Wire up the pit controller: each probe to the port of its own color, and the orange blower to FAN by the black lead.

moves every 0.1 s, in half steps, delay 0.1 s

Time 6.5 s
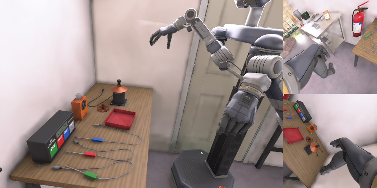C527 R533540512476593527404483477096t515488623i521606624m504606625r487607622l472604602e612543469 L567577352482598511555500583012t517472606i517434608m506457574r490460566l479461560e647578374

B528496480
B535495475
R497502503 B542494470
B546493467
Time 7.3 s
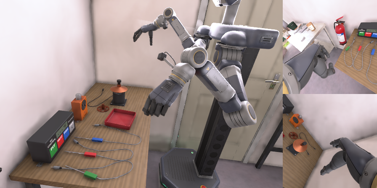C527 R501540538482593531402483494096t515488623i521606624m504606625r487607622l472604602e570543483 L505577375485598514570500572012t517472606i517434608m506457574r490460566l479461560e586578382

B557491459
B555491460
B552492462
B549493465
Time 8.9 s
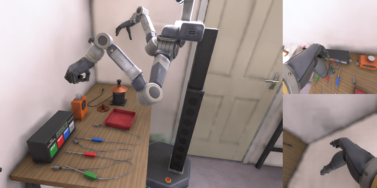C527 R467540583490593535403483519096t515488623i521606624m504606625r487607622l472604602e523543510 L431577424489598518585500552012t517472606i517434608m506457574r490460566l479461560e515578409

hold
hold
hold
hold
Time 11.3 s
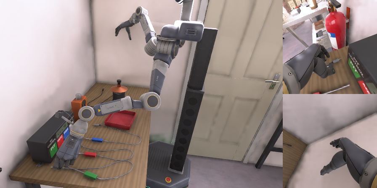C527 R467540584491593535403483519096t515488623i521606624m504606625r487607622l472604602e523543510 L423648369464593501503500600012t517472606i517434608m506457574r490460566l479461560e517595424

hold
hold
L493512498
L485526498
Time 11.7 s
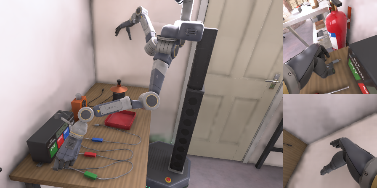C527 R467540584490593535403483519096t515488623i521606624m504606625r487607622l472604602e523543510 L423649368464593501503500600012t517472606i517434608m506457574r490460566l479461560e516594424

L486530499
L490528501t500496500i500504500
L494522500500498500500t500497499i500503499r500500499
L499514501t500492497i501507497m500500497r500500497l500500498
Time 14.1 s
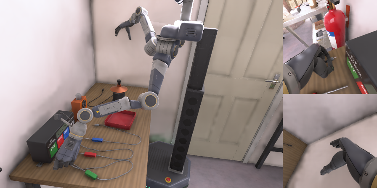C527 R467540584491593535403483519096t515488623i521606624m504606625r487607622l472604602e523543510 L426648372464593502505500600000t518464605i519443607m506455563r490458556l478458551e520597425

L505492564500508500500e518520522
L481504547e490504510
L471508524500502500500
L480504508
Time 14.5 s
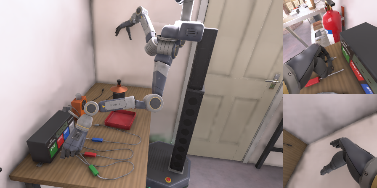C527 R467540584491593535403483520096t515488623i521606624m504606625r487607622l472604602e523543510 L423648382465593503509500600000t518464605i519443607m506455563r490458556l478458551e520599428

hold
hold
hold
hold
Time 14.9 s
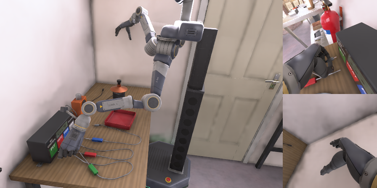C527 R467540584490593535403483519096t515488623i521606624m504606625r487607622l472604602e523543510 L422648382464593503509500600000t518464605i519443607m506455563r490458556l478458551e520599428

L494498503500502497500
L487498504500504492500
L484498504499504490500
L486496502500502492500
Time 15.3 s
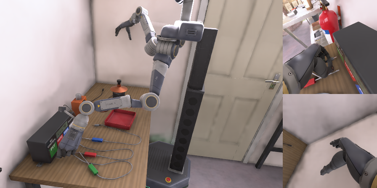C527 R467540584491593535403483519096t515488623i521606624m504606625r487607622l472604602e523543510 L420648382469595503511500599000t518464605i519443607m506455563r490458556l478458551e516596427

L490496504i504516489r500499499
L493496504499500499500
L494496503
L493496501
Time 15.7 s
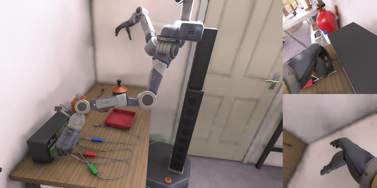C527 R467540584491593535403483519096t515488623i521606624m504606625r487607622l472604602e523543510 L417648383472596503511500599000t518464605i519443607m506455563r490457556l478458551e513595426

L491498502500498500500
L490498504500494500500
L488496505500494500500
L486496505500494500500
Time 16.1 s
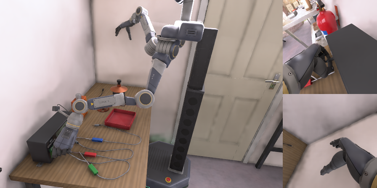C527 R467540584490593535403483519096t515488623i521606624m504606625r487607622l472604602e523543510 L415648383472596503508500600000t518464605i519443607m506455563r490457556l478458551e509593426

L484496504500494503500
L483496505500494503500
L481496506500494500500
L480496505500496500500
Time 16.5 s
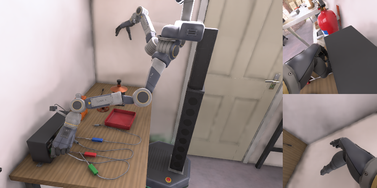C527 R467540584490593535403483519096t515488623i521606624m504606625r487607622l472604602e523543510 L414648383472596501502499600000t516463605i519443607m506455563r490457556l478458551e506592427

L483496505499498501500
hold
hold
hold
L493496504500508500500
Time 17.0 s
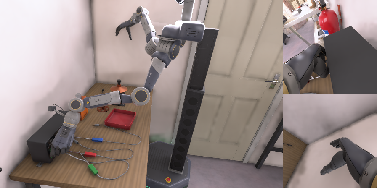C527 R468540584490593535403483519096t515488623i521606624m504606625r487607622l472604602e523543510 L413648383472596500500500600000t515463605i519443607m506455563r490457556l478458551e505591427

L501496501500516500500
L506496500499516501500
L508496500499512501500
L507496502
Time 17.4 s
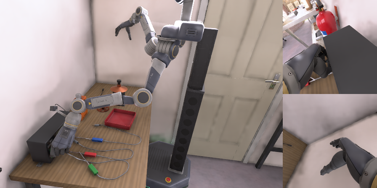C527 R467540584491593535403483520096t515488623i521606624m504606625r487607622l472604602e523543510 L414648383471596503509500600000t517464605i519443607m506455563r490457556l478458551e509593426

hold
L506496503500502500500
hold
L504496502
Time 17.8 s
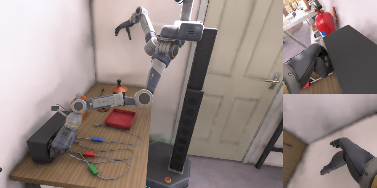C527 R467540584491593535403483519096t515488623i521606624m504606625r487607622l472604602e523543510 L414648383471596503512500599000t518463605i519443607m506455563r490457556l478458551e510593426

Lt501487493i503513493
Lt500496498i501505498
Lt500501500i500499500
Lt500502500i500498499
Lt500503501i500497500
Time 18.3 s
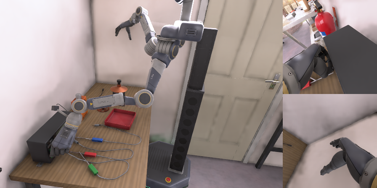C527 R467540584491593535403483519096t515488623i521606624m504606625r487607622l472604602e523543510 L414648383471596503512500599002t518465605i518442608m506455563r490457556l478458551e510593426

Lt500503501
Lt500502500i500498500
Lm500501503r500501502l500501502
L504494502t499503500i499496500m500501506r500501504l500501503
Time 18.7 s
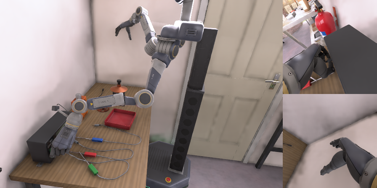C527 R467540584491593535403483519096t515488623i521606624m504606625r487607622l472604602e523543510 L415648383471596503512500599006t518468606i518439607m506455563r490457556l478459551e510593426

L514480506t499504500i499496500r500503505l501503504
L526466514501506501500t499503501m500500506r500501506l501501505e530510494
L536472533501520501500m500500505r500500504e552522501
L541488550501530504500m500500505r500499503l500500503e566534515
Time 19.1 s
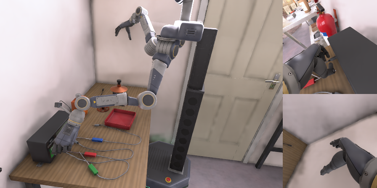C527 R467540584491593535403483519096t515488623i521606624m504606625r487607622l472604602e523543510 L419643386471596506518500598011t517472606i518435607m506456571r490459563l479461557e517597426

L537502561501536507500m500500502r500500502e567536528
L531508564503538506500m500500501l500500502
L527514562503536506500m500500501r500501501
L523518555501532504500r500501501
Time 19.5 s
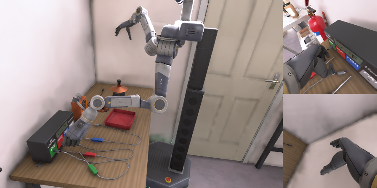C527 R467540584491593535403483519096t515488623i521606624m504606625r487607622l472604602e523543510 L426645400470594515544500590011t517472607i517435607m506456574r490459565l478461559e531604434

L516518537503524503500
L508514523503516503500
L504508510
hold
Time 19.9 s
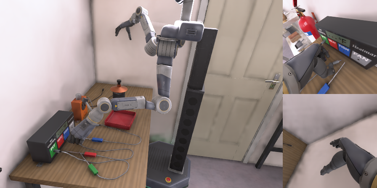C527 R467540584491593535403483519096t515488623i521606624m504606625r487607622l472604602e523543510 L428648406470593520556500583011t517472607i517435607m506456574r490460566l478461559e535606437

hold
hold
L497512506
L490526510
L490534510
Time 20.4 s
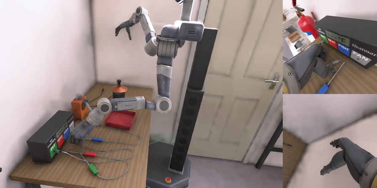C527 R467540584491593535403483519096t515488623i521606624m504606625r487607622l472604602e523543510 L427650407470593520556500583011t517472607i517435607m506456574r490460566l478461559e534606437

L493532507t500496500i500504501
L495524507t500497499i500502500
L498514504t501492497i501506497m500500498r500499498l501500498
L503508503t501487494i502511494m500500497r500500497
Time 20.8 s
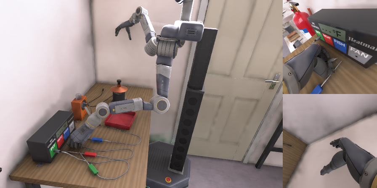C527 R467540584491593535403483519096t515488623i521606624m504606625r487607622l472604602e523543510 L425656408470593520556500583007t517469606i518437608m506456574r490460566l478461559e532606438

Lm500500497r500500497l501500497
Lt501494498i501506498m500500497r500500497
Lt500498500i500503500m500500497r500500497l501500498
Lt500497499i500504499m500500497r500500497l500500498
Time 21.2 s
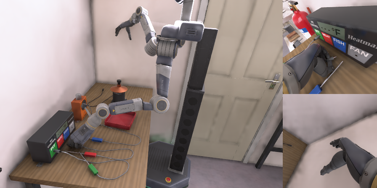C527 R467540584491593535403483519096t515488623i521606624m504606625r487607622l472604602e523543510 L425657408470593520556500583000t518463604i519441605m506456570r490460562l479460556e532606438

Lt501491495i502509495m500500497r500500497l500500498
L501504501t502486492i503513492m500500497l500500498
Lm500500497r500499498l500499498
Lt502484492i503515492m500500497r500499498l500499498
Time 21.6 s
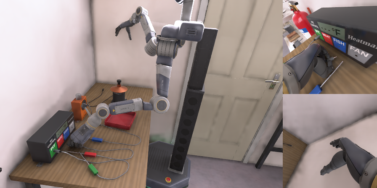C527 R467540584490593535403483519096t515488623i521606624m504606625r487607622l472604602e523543510 L425657408470593520556500583000t518463604i519441605m507456566r490460559l479460554e532606438

Ll500499498
Li503515492m500499498r500499499
L504500502l500499499
L503486500
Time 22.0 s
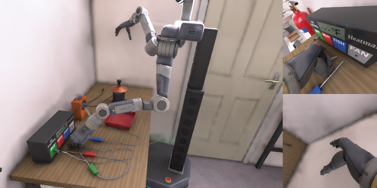C527 R467540584490593535403483519096t515488623i521606624m504606625r487607622l472604602e523543510 L425657408470593520556500583000t518462604i519441606m507456563r490459557l478459552e532606438

L503472500500496500500i503516491r499499499
L503460497500484500500
L506460495500474500500
L508464485500470500500
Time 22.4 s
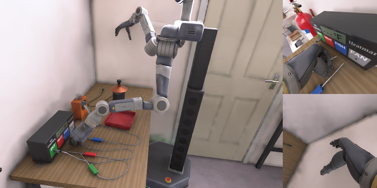C527 R467540584491593535403483519096t515488623i521606624m504606625r487607622l472604602e523543510 L425651407469593518549500587000t518462605i519442607m507455563r490458556l478458551e532607439

L509472475500468500500
L510482466500468500500
L508494465500468500500
L504500469500472500500
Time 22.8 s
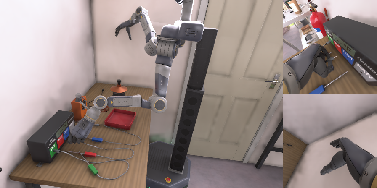C527 R467540584491593535403483519096t515488623i521606624m504606625r487607622l472604602e523543510 L427647401465593510526499597000t518462605i519442607m507455563r490458556l478458551e528606439

L495502474499476501500
L488502487497484500500
L486502497499490499500
L492500500
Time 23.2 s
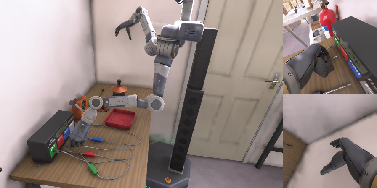C527 R467540584491593535403483519096t515488623i521606624m504606625r487607622l472604602e523543510 L425648396464593504511500599000t518462605i519442607m507455563r490458556l478458551e523604436

L499500501
hold
hold
hold
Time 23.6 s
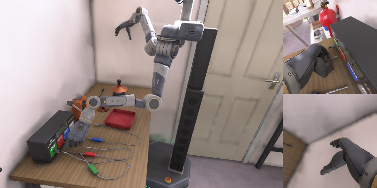C527 R467540584491593535403483519096t515488623i521606624m504606625r487607622l472604602e523543510 L424648396465593503509500600000t518462605i519442607m507455563r490458556l478458551e523604436

hold
Li503516489r500499499
hold
hold
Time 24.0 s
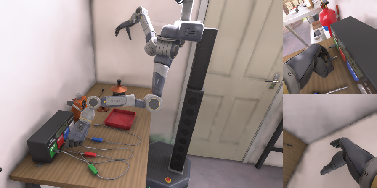C527 R467540584491593535403483519096t515488623i521606624m504606625r487607622l472604602e523543510 L424648396465593503509500600000t518462605i519442607m507455563r490457556l478458551e523604436

hold
hold
hold
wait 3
L496498501500502494500e488490484
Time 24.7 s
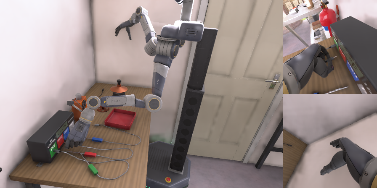C527 R467540584491593535403483519096t515488623i521606624m504606625r487607622l472604602e523543510 L424648396465593503509500600000t518462605i519442607m507455563r490457556l478458551e523604436

L488496505499506487500e475482476
L486496505499508484500
L486498505499506487500
L488496505499504493500
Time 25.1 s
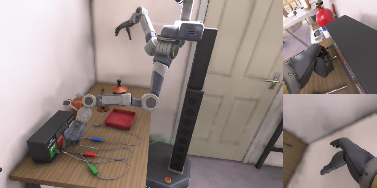C527 R467540584491593535403483519096t515488623i521606624m504606625r487607622l472604602e523543510 L421648397474597504514500599000t518462605i519442607m507455563r490457556l478458551e517600432

L493496504
L496498501
L493496501
L490496501500496500500
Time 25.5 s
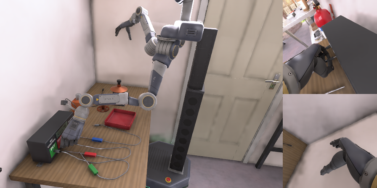C527 R467540584491593535403483519096t515488623i521606624m504606625r487607622l472604602e523543510 L419648397475597504515499599000t518462605i519442607m507455563r490457556l478458551e514599431

L490498504500494500500
L488498505500494500500
L487496504500494500500
L484496504499494501500
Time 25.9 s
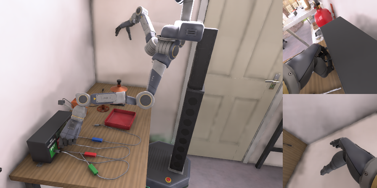C527 R467540584490593535403483519096t515488623i521606624m504606625r487607622l472604602e523543510 L417648397476597503510499600000t517462605i519442607m507455563r490457556l478458551e511597431

L483498505500494503500
L481498506501494501500
L481496506500496500500t503486492
L483496505499498501500
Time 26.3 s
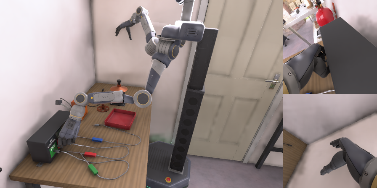C527 R467540584490593535403483519096t515488623i521606624m504606625r487607622l472604602e523543510 L415648397476597502504499600000t516462605i519442607m507455563r490457556l478458551e507596432

hold
Lt504485491i503515491
hold
L487498504
L494498503500510500500
L501498501500516500500
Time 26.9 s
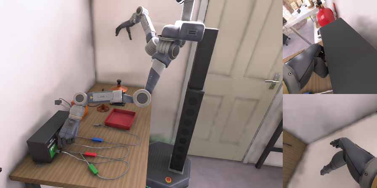C527 R467540584490593535403483519096t515488623i521606624m504606625r487607622l472604602e523543510 L415648397475597502504499600000t515462604i519442607m507455563r490457556l478458551e508596432

L506498500500514500500
L508498500500512500500
L507496502
hold
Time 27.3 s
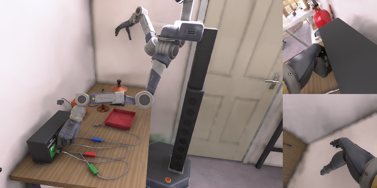C527 R467540584491593535403483520096t515488623i521606624m504606625r487607622l472604602e523543510 L416648397475597504514499599000t518462605i519442607m507455563r490457556l478458551e511598431

hold
Lt501488493i502512493
Lt500496498i501504498
Lt500501500i500499500
Lt500502500i500498500
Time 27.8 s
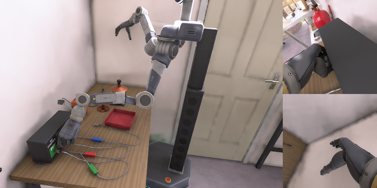C527 R467540584491593535403483519096t515488623i521606624m504606625r487607622l472604602e523543510 L416648397476597504514499599000t518463605i519441607m507455563r490457556l478458551e511598431

Lt500504501i500497500
hold
Lt500502500
Lt500501500m500501504r500501502l500501501
L504496502t500505501i499497500m500500506r500502506l500501503
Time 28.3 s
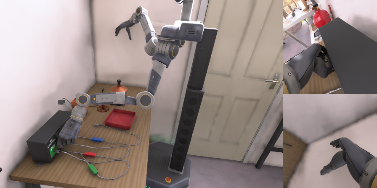C527 R467540584491593535403483519096t515488623i521606624m504606625r487607622l472604602e523543510 L416648397476597504514499599005t518466605i519438607m507455563r490457556l478458551e512598431

L514482506m500500506r500501505l500501503
L528470515m500500506r500501503l501502506
L542470543500492503500m500501505r500500502l501501503e535520514
L554480567500486506500m500501504r500500502l500499503
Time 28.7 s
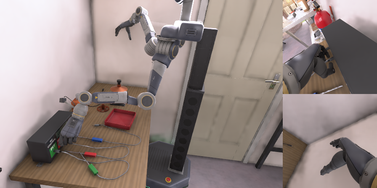C527 R467540584491593535403483519096t515488623i521606624m504606625r487607622l472604602e523543510 L420644400475597504513499599011t518471607i518435607m507456571r490459561l478461556e517601433

L556492581500482506500r500500502l500500502
L555500586500482506500r500500502l501501502
L552506588500482506500r500500502l501501502
L552510588500482506500r500500502e534522548
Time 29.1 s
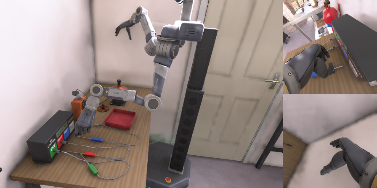C527 R467540584491593535403483519096t515488623i521606624m504606625r487607622l472604602e523543510 L432643417470595500500500600010t518471607i518435607m507457574r490459564l479461559e526608445

L550510587500482506500
L551510584500482506500r500501501
L546512580498484504500
L541512571498486504500
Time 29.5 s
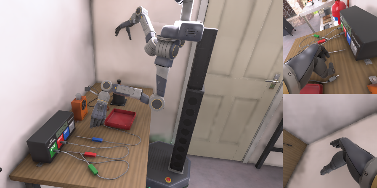C527 R467540584491593535403483519096t515488623i521606624m504606625r487607622l472604602e523543510 L442645436466594496486500599011t518471607i518435607m507457574r490460566l479461560e533612456

L528514551500490503500
L514514530500494500500
L508510514500496500500
hold
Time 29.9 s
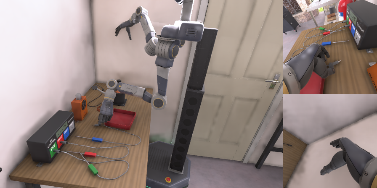C527 R467540584491593535403483519096t515488623i521606624m504606625r487607622l472604602e523543510 L447648445465593492479500598011t518471607i518435607m507457574r490460566l479461560e535612459

hold
hold
L494508497500506492500
L487522495503512483500
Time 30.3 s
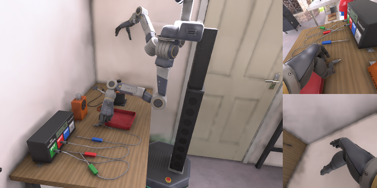C527 R467540584490593535403483519096t515488623i521606624m504606625r487607622l472604602e523543510 L447649445467594493481500598011t518471607i518435607m507457574r490460566l479461560e534612458

L486530497503512483500
L490530498502508487500t500496500i501504501e477492478
L496526498t500496498i500503499l500500499e485494484
L500524503501502499500t500491496i501508496m500500497r500499500l500500498
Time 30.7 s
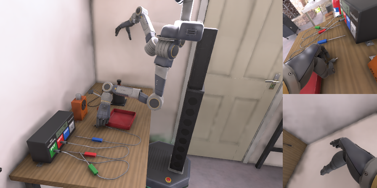C527 R467540584490593535403483519096t515488623i521606624m504606625r487607622l472604602e523543510 L444655444476597496487501599007t518469606i518437608m507457574r490460563l479461559e529610453

L503520506t501487494i502512494r500499498l501500497
Lt501490496i502509496m500500497r500500497l500499498
Lt501495499i501504499m500500497r500500497l500499498
Lt500499500i500501501m500500497r500500497l500499498
